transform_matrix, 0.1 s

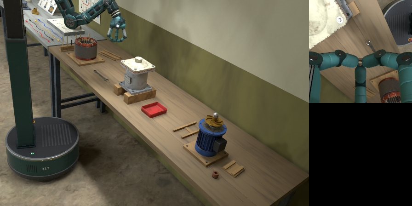R 453 -223 327, 1 0 -100, -73 69 -1, 8, tips 0 -13 136, 10 6 136, -10 6 136. Base. Camera -1 -1971 986, 35 79 -51, 94 -33 13
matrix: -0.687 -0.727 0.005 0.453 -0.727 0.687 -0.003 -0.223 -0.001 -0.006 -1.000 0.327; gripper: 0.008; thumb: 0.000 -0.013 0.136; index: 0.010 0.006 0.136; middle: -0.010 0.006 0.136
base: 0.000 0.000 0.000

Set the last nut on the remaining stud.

matrix: -0.687 -0.727 -0.001 0.457 -0.727 0.687 -0.003 -0.223 0.003 -0.002 -1.000 0.325; gripper: 0.000; thumb: 0.000 -0.006 0.132; index: -0.001 0.000 0.127; middle: 0.001 -0.001 0.127
base: 0.001 0.000 0.000
